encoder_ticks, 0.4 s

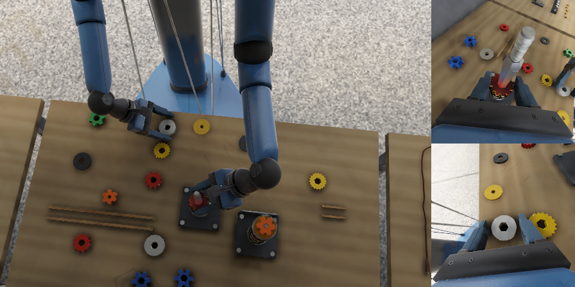R joints -7 -21 94 51 -68 87, 299 -27 19, 10 74 -67, 99 -14 0, 66. L joints 3 13 82 47 -86 100, 553 74 143, 16 -73 -67, -98 -21 0, 50. Torso joints 783. Base. Camera 733 128 1220, -30 0 -95, 2 100 -1
1970,1809,3121,2629,1273,3035,66,2079,2198,2976,2587,1068,3183,50,783,0,0,2048

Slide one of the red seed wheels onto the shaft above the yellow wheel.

1966,1808,3124,2622,1275,3042,19,2079,2198,2978,2587,1067,3184,69,783,0,0,2048
